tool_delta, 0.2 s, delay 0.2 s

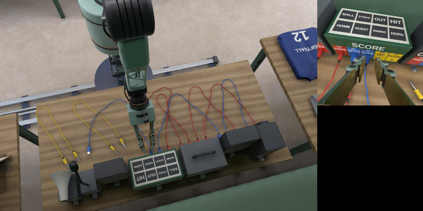R -26 1219 282, 15 76 -63, -97 -1 -24, 29. Base. Camera 1302, 2 92 38, 100 -2 0

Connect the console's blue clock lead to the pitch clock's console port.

R483593470497500505500 B500500500
